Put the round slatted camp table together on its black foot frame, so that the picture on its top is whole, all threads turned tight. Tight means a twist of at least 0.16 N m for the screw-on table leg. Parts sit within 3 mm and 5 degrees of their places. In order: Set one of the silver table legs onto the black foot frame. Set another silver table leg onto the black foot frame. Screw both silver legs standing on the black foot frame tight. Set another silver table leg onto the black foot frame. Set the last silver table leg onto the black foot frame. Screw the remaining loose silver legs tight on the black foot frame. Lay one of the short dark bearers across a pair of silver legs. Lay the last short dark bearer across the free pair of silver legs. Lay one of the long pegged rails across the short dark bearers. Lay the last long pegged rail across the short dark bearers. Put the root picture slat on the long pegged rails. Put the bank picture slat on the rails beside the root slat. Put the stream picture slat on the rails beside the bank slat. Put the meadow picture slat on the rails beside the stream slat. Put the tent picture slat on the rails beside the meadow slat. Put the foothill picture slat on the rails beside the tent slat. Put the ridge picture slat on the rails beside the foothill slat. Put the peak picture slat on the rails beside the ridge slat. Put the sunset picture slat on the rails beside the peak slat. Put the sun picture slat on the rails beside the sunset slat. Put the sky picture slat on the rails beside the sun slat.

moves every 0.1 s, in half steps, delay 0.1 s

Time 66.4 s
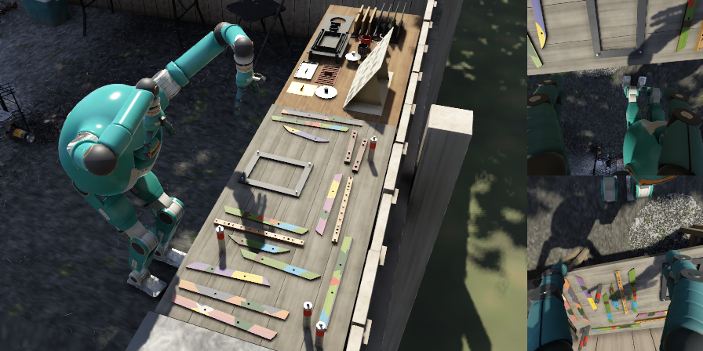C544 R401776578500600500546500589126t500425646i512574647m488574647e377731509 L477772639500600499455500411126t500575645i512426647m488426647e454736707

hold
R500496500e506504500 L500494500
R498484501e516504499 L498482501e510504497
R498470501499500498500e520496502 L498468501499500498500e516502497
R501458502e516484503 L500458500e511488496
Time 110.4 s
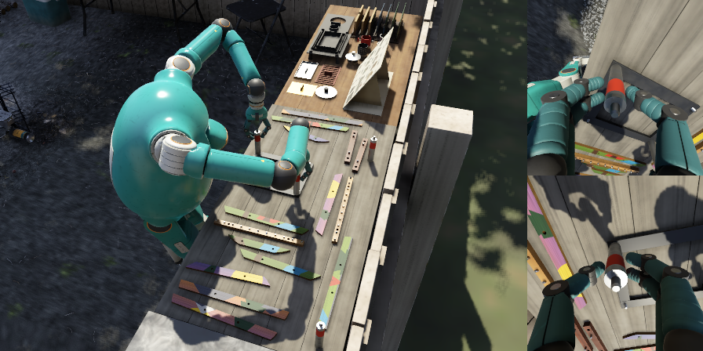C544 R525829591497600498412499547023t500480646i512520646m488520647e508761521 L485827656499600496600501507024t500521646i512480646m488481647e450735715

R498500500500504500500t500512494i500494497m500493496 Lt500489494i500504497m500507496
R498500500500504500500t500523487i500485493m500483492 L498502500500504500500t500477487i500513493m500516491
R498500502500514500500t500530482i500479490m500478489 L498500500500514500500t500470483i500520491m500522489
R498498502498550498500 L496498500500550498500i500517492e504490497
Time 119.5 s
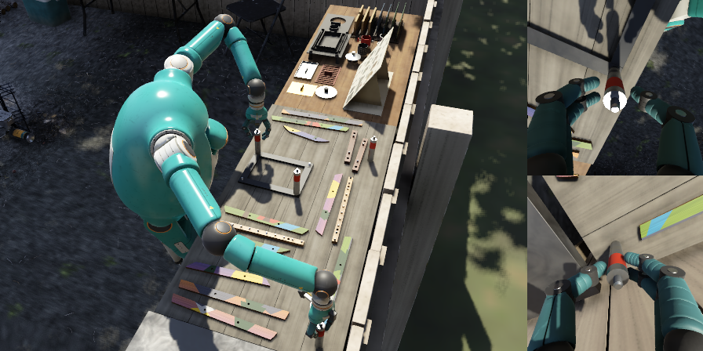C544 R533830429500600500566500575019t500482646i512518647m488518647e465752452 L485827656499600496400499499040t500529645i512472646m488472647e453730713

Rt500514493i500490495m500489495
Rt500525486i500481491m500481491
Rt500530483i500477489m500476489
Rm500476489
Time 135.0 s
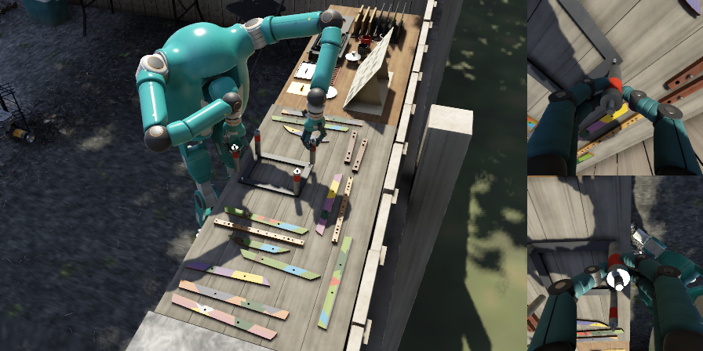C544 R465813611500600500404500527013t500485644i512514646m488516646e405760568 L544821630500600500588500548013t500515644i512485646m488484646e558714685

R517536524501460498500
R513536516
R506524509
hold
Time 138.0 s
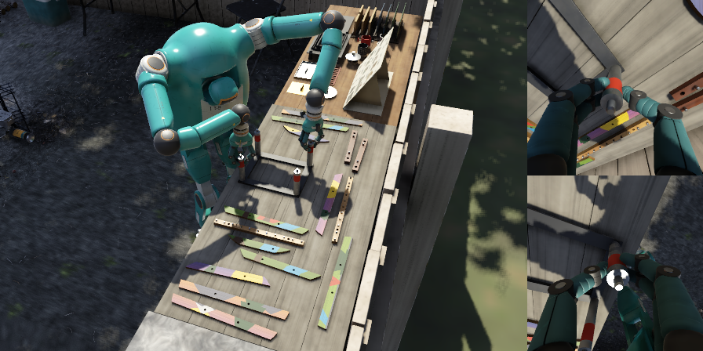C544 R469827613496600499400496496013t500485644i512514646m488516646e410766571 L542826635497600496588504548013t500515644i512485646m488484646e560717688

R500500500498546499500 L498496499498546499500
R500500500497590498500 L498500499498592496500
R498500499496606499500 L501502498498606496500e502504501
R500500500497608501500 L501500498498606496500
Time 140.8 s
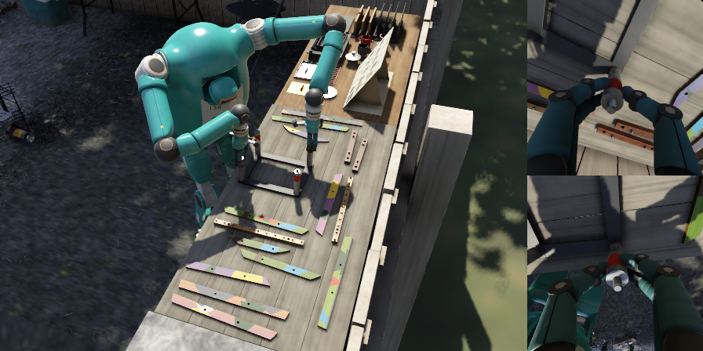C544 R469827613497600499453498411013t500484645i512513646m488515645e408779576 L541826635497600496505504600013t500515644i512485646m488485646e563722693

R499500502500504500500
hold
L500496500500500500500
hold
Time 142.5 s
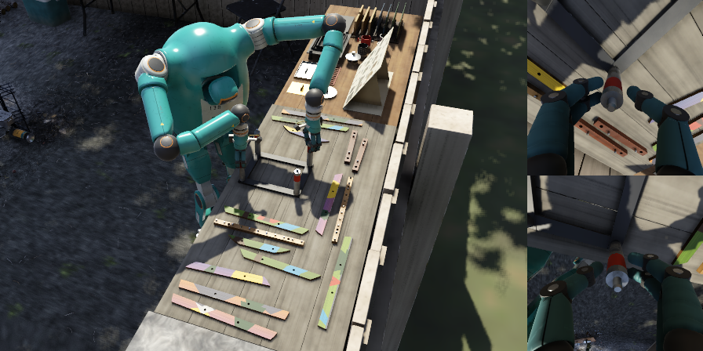C544 R469827613496600499507499400031t500476645i512524646m488524646e408775574 L541826635498600496452502588030t500524646i512477647m488477647e563722692

R498502499504400501500i500499500 L500500500502398504500e499496497
R499500497503398502500e506468487 L500500500502400504500
R501498498503398502500 L500500500502398504500
R501498498504398501500 L501498498503398502500
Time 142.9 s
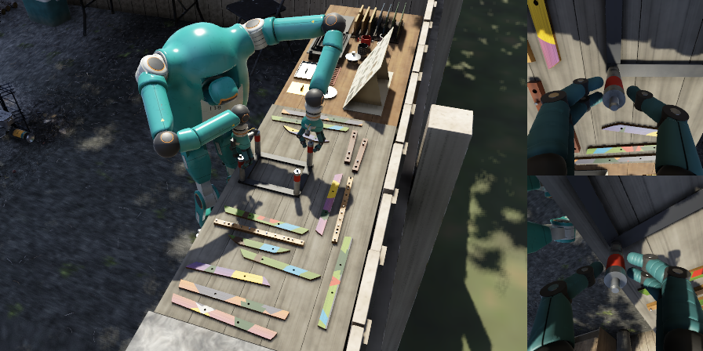C544 R468827613496600499575502434031t500476645i512524646m488524647e410769572 L541826635497600496404499529030t500524646i512477647m488477647e562721691

R497502501504398501500 L499502502503398502500
R500500500503398499500 L500500500502398504500e498496496
R500498500503398502500 L500498500502398504500
R500500500503398502500 L501500498503398502500
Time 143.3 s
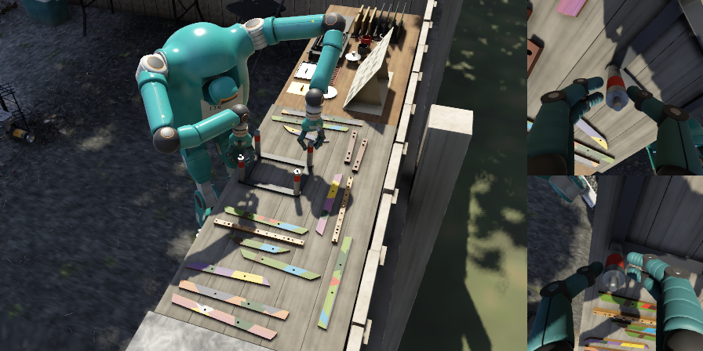C544 R468827613497600499600503505031t500476645i512523646m488524647e410763570 L541826635497600496411496454030t500524646i512477647m488477647e562721691

R501500498504398501500 L500500500503398502500
R498500499504400501500 L498500499502400504500e498496496
R498500499502398501500e507472497 L498500499502398504500
R500500500502396501500 L500500500502396504500
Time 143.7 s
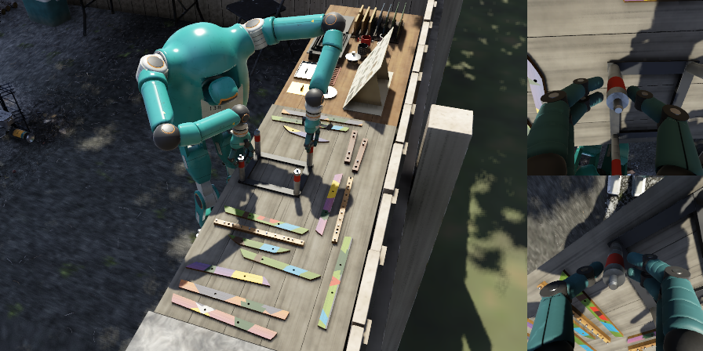C544 R468827613496600499567503574031t500476645i512523646m488524647e411759569 L541826635497600496469495405030t500524646i512477647m488477647e562720691

R501498498504398501500 L500500500502398504500
R500500500504400501500 L500502500503398502500
R500500500503398502500 L501500498503398502500e497494493
R500500500503398502500 L500498500502398504500
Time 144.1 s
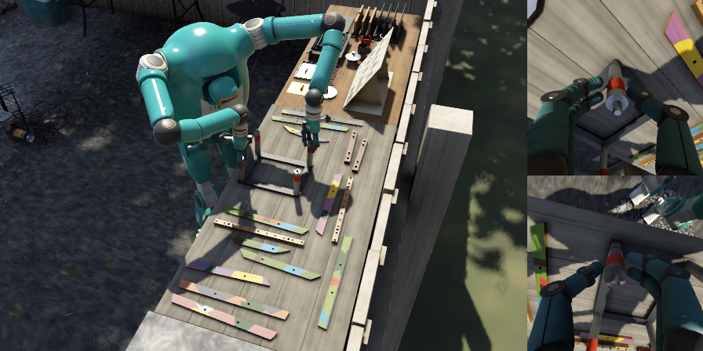C544 R468827613497600499496501600031t500476645i512523646m488524647e413754569 L541826635498600496545497411030t500524646i512477647m488477647e562720690

R500500500504398501500 L500498500502398504500
R500498500503398499500 L500500500502398504500e496494495
R500500500502398501500 L500500500502398504500
R498500499503396502500 L501500498503398502500
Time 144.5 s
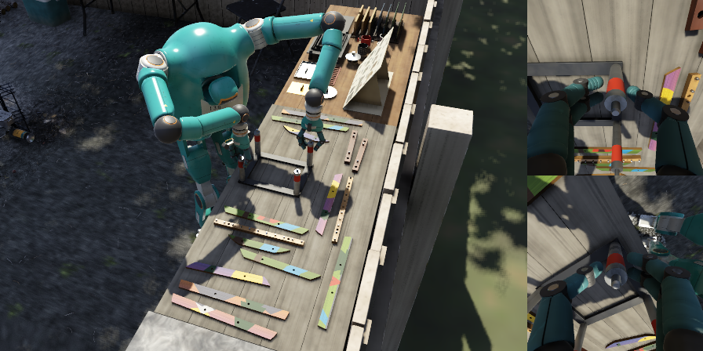C544 R468827613497600499427498569031t500476645i512523646m488524647e414750569 L541826635498600496595501468030t500524646i512477647m488477647e561718690

R498500499503396502500 L500500500505396503500
R501500498504404501500e506480499 L500500500502404504500e496492495
R500500500502440501500 L500500500501440503500
R500500500500480500500
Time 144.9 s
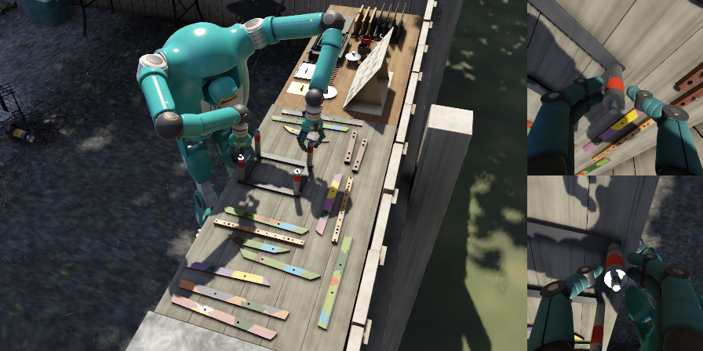C544 R468827612497600499400497503031t500476645i512523646m488524647e415747569 L541826635498600496592504538030t500524646i512477647m488477647e560717689

hold
L500500500500500500500
hold
Rt500503501i500497501m500495500 Lt500495500i500504500m500505500
R500500500500502500500t500509501i500491501m500494500 L500500500500502500500t500494500i500505500
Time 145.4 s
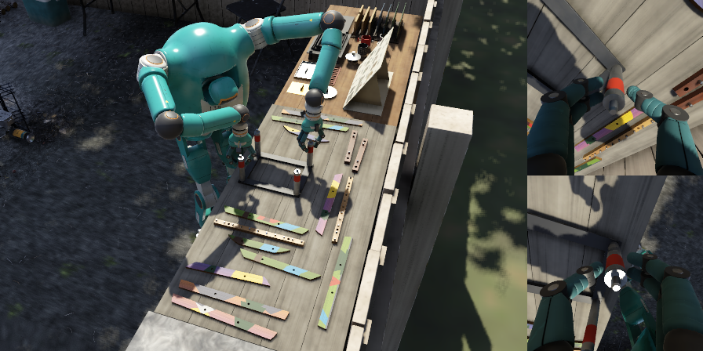C544 R468827613497600499400497500031t500476645i512523646m488524647e415746569 L541826635497600496591504542030t500524646i512477647m488477647e560717689

Rt500504500i500496500m500494500 L500500500500504500500t500494500i500505500m500506500
R500500500500504500500t500506500i500494500m500494500 Lt500495500i500505500m500506500
Rt500504498i500498499m500497499 L500500500500502500500t500498500i500501500m500501500
R498500499500504500500t500513495i500491497m500492497 L498500499500506500500t500492497i500505498m500505498
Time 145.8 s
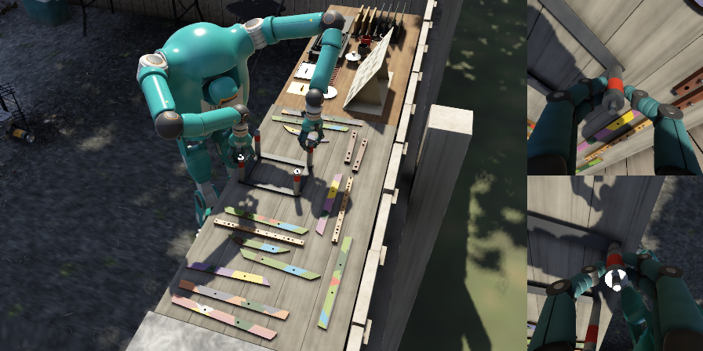C544 R468827613497600499400497502019t500481646i512517647m488517647e415746569 L541826635497600496592504540019t500519646i512483647m488483647e560717689

R498500499500514500500t500521490i500486494m500486494 L498500499500514500500t500483493i500510496m500512495
R498500499498550499500t500523489i500485494m500484493 L498500499498548499500t500479490i500513495m500515494
R497498501497584501500i500486494m500484493 L498500499498586496500t500481491i500511496
R497498501496600499500 L498498499496604495500t500480491i500512496m500515494e500502500
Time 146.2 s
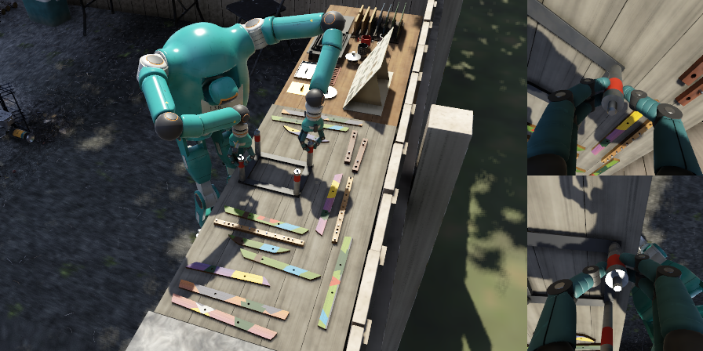C544 R468827613497600499404497528014t500483645i512513645m488515646e415747568 L541826635497600496599503515015t500516645i512486645m488484646e561718689

R499498502496604499500t500522490 L497498501497606498500i500511496
R499498502497604498500 L496498499497606498500
R500498500497604498500 L496498499498608496500e502502501
R500498500497604498500 L497498501496608495500
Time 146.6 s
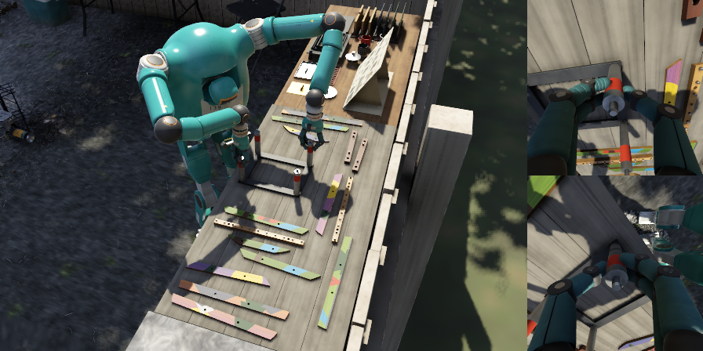C544 R468827612496600499452499588014t500483645i512513645m488515646e414751569 L542826634497600496580500439014t500517645i512486645m488484646e561719690

R502498501497604498500 L496498502498608496500
R502498501496604499500 L496498502498608496500t500481492i500509497m500514495e501502503
R502498501496604499500 L496500502497608498500m500513495
R502498501496604499500 L496500502497608498500e501500503
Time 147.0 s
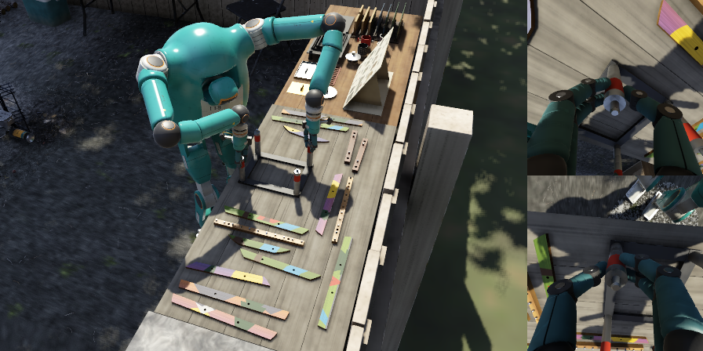C544 R468827613496600500529502596014t500483645i512513645m488515646e412755569 L541826634498600496510497401015t500517646i512487645m488485646e561720690

R503498499496604499500 L498500503498606496500t500482492i500508497m500512496
R503498499494606498500t500521490i500488495m500485494e497514501 L498500503498608496500
R503498499494604498500 L498500503497608498500
R503498499496604499500 L499500504497606498500e501500506
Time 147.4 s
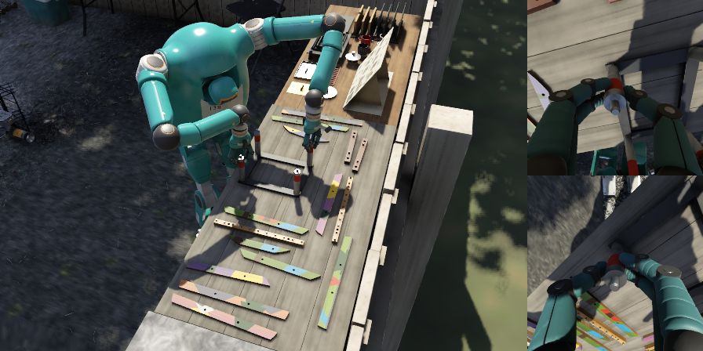C544 R468827613496600499589504546014t500483645i512513645m488515646e411759569 L541826634498600496435496424015t500517646i512487645m488485646e562720690

R502498497497604498500 L499500504498606496500m500511496
R502498497496604499500 L499500504498608496500
R502498497496604499500 L499500504497606498500
R502498497496606499500 L502500504497606498500e502500504
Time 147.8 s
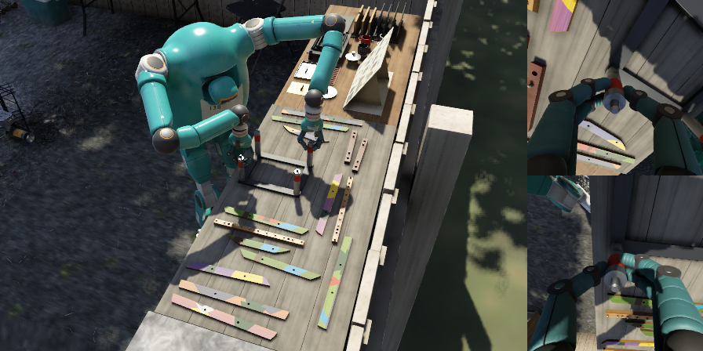C544 R468827613496600500595503469014t500483645i512513645m488515646e410764571 L541826634498600496400498494015t500517646i512486645m488485646e562721691

R502498497496604499500 L502500504498608496500
R499498497496604499500 L502500504498608496500
R499498497496606499500e497520508 L503500502498608496500e501500503
R499498497494606501500 L503500502498608496500
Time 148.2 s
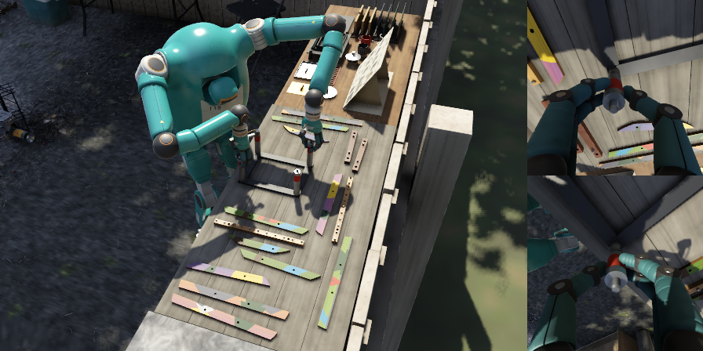C544 R468827613497600500545501411014t500483645i512513645m488515646e409771572 L541826634497600496426501568015t500517646i512486645m488484646e563722692

R499498497497604501500 L502500501498608496500
R499498497497604501500 L503500499496606495500e501500503
R498498499496598499500 L503500499497600498500t500484493i500507497
R498498499497560501500 L503498499498562499500t500482492i500509497m500513496
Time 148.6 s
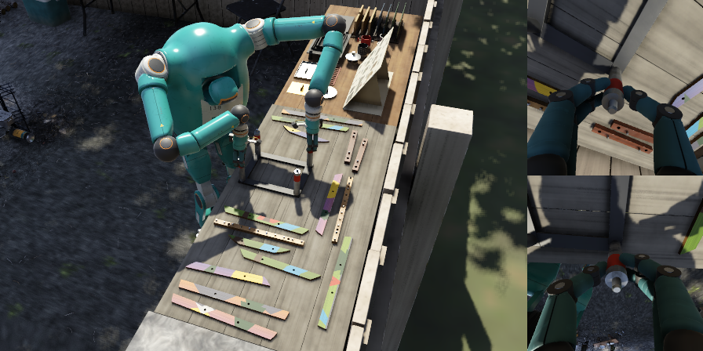C544 R469827613497600500468499405014t500483645i512513645m488515646e408776574 L541826635498600496498504600015t500517645i512486645m488484646e563722692

R498498499499522502500 L501498498i500510496
L501500498498504499500t500481491m500514495
Lt500482492
R498498499500498500500i500488496
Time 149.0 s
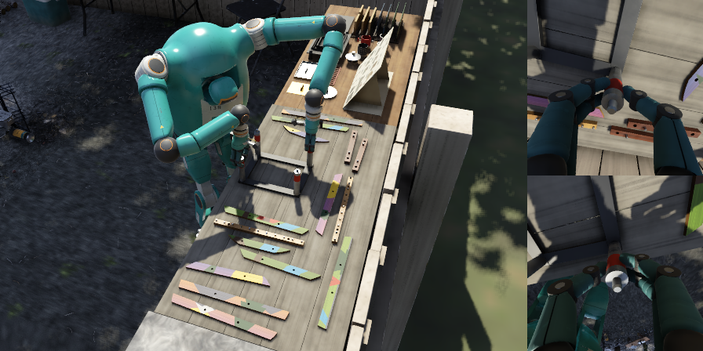C544 R469827613497600499451498413014t500483645i512513645m488515646e408779576 L541826635498600496517504598014t500516645i512486646m488484646e563723692

Rt500516493i500491497m500489496 L501498498500498500500t500486494i500507497m500510496
Rt500505498i500497499m500496499 L501498498500496500500t500495498i500503499m500504499
R498498499499496502500t500499500i500501500m500501500 L501500498500496500500t500501500i500499500m500499500
R497500501500492500500t500498500i500502500m500502500 L501500498500494500500t500502500i500498500m500498500
R497500501500490500500t500498500i500503500m500503500 L501500498500490500500t500503500i500496500m500497500
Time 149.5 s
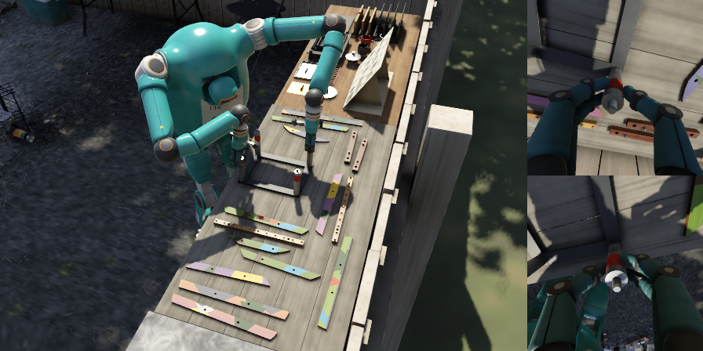C544 R468827613497600499452498412016t500481645i512514646m488516646e408779576 L541826635498600496515504599017t500518645i512485646m488483646e563722692

R498500499502476501500t500497500i500504500m500504500 L501500498502476501500t500503500i500496500m500496500
R500500500502458501500t500495500i500507500m500505500 L500500500502458501500t500505500i500493500m500495500
R500500500502432501500i500507500 L499500502501432503500i500495501e498494496
R500500500502410501500i500505501m500503500e506468487 L499500502502410504500
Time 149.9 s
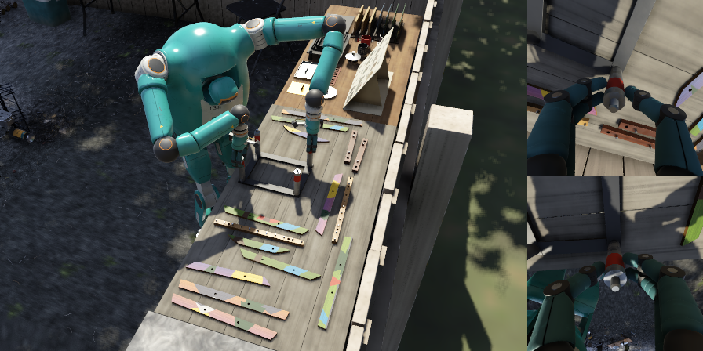C544 R468827612496600499470498405025t500478646i512519646m488520646e408777575 L541826634498600496496504600025t500522646i512480646m488479647e563723692

R500500500504400501500 L500498500502400504500
R501498498504398501500 L501498498503398502500
R500500500503398502500 L500502500505398503500
R500498500504398501500 L500500500502398504500
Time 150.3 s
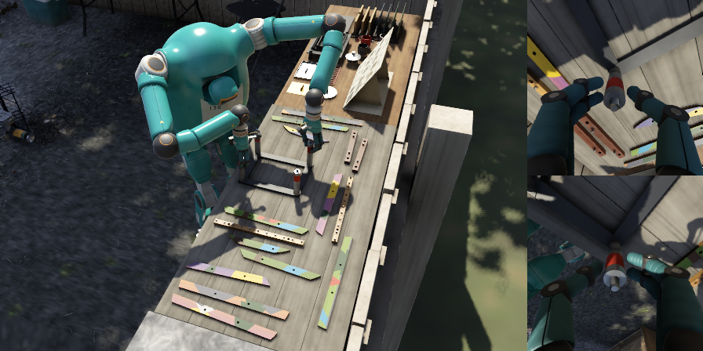C544 R468827613496600499541501409031t500475646i512524647m488523646e409771572 L541826635498600496431501572031t500524646i512477647m488477647e562722691

R500500500504398501500 L500500500502398504500e498494499
R500500500503398499500 L499500502502398504500
R500500500502398501500 L498498499503398502500
R500500500503398502500 L500500500503398502500
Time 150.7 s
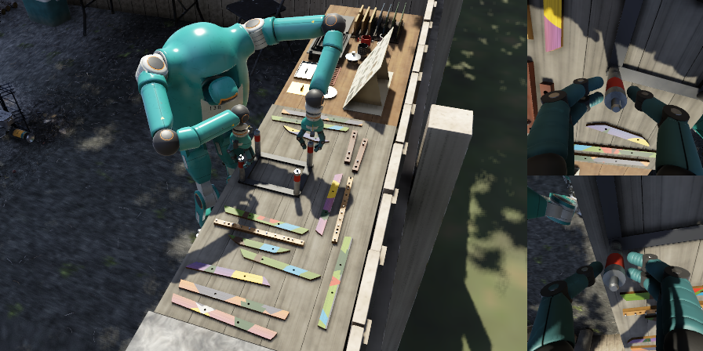C544 R468827613497600499593503464031t500475646i512524647m488523646e410766571 L541826634497600496400498503031t500525646i512477647m488477647e562721691

R500500500503398502500e507472493 L500500500502398504500e498494496
R499500497503398502500 L500500500502398504500
R500498500504398501500 L500498500502398504500
R500498500504398501500 L500500500503398502500
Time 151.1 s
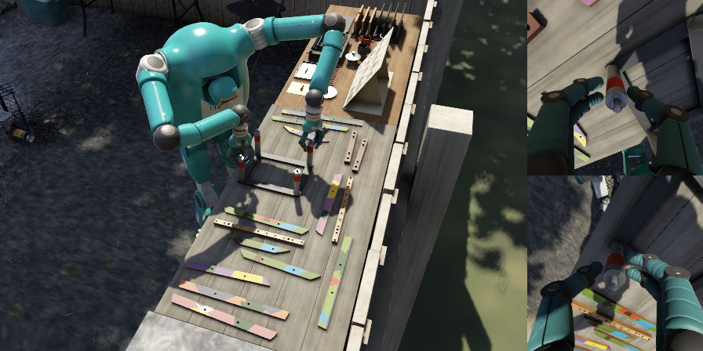C544 R468827613496600499592504540031t500475646i512524647m488523646e411760570 L541826635497600496427495432031t500525646i512477647m488477647e562721691

R500500500503398502500 L500500500503398502500e496494495
R500500500503398502500 L500500500502398504500
R500500500504398501500 L501500498502398504500
R500502500504398501500 L502502501502396504500e497496493
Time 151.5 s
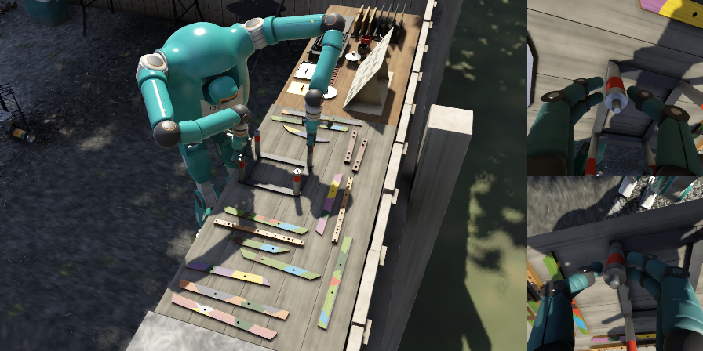C544 R468827613496600499537502593031t500475646i512524647m488523646e412755569 L541826634498600496496496400031t500525646i512477647m488477647e562720691

R501500498503398499500 L500498500503398502500
R501498498502398501500 L498498499503398502500
R498498499503398502500e508476498 L500498500502398504500
R500500500503398502500 L502500501502398504500
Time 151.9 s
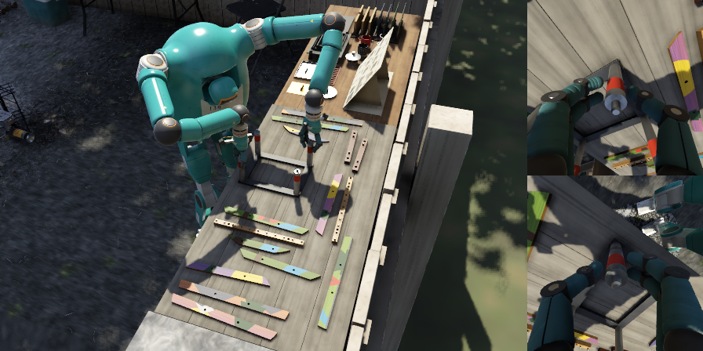C544 R468827612497600499461500592031t500475646i512524647m488523646e413752569 L541826634498600496568498427031t500525646i512477647m488477647e561719690

R500500500504398501500 L500500500502398504500e496494495
R500500500504398501500 L500500500502398504500
R500500500503398502500 L500500500502398504500
R500500500502404501500 L500502500503404502500e497494493
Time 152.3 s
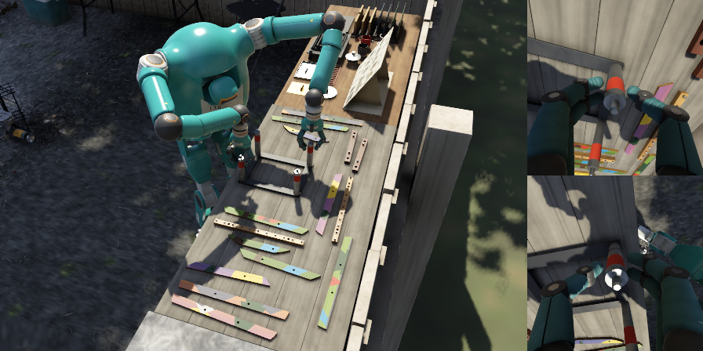C544 R468827612496600499408497538031t500475646i512524647m488523646e415748569 L541826634498600496600502495031t500525646i512477647m488477647e561718689

R500500500503440499500 L500500500502440501500
hold
R500498500
hold
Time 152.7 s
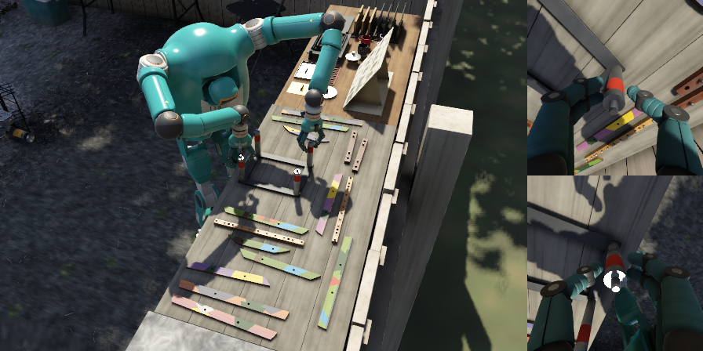C544 R468827613497600500400496493031t500475646i512524647m488523646e415746568 L541826635498600496591503540031t500525646i512477647m488477647e560717689

hold
hold
Rt500505500i500495500m500496500 Lt500495500i500505500m500505500
R500500500500502500500 L500500500500502500500
R500500500500504500500t500505500i500495500m500496500 L500500500500504500500t500495500i500505500m500505500
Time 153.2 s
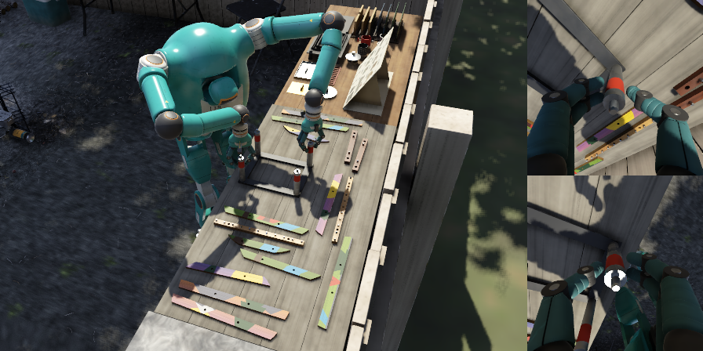C544 R468827613497600500400496493027t500477646i512522647m488522646e415746568 L541826634498600496592504540026t500522646i512479647m488479647e560717689

R500500500500504500500t500505500i500495500m500496500 L500500500500504500500t500495500i500505500m500505500
R500500500500504500500t500501500i500495500m500496500 L500500500500504500500t500499500i500501500m500501500
R500500500498514499500m500496500 L500500500500514500500t500492497i500506498m500505498
R498502499497550501500t500509497i500495498m500496499 L500500500498550499500t500483492i500512495m500512495
